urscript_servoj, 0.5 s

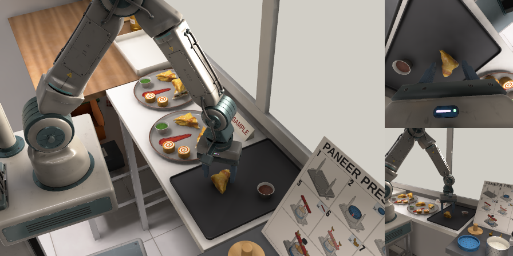R joints 0 33 -26 122 29 31 82, 455 -151 909, 0 1 -100, -77 63 0, 64. Torso joints 568. Base. Camera 136 -875 1768, 24 72 -65, 93 -36 -5
servoj([-0.0066, 0.5826, -0.4500, 2.1242, 0.5024, 0.5366, 1.4383])
rq_move(106)
set_torso([0.568])
set_base([0.000, 0.000, 0.0000])

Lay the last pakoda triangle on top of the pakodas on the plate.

servoj([0.0213, 0.6293, -0.4165, 2.1264, 0.5380, 0.4872, 1.4138])
rq_move(123)
set_base([0.000, 0.000, 0.0002])
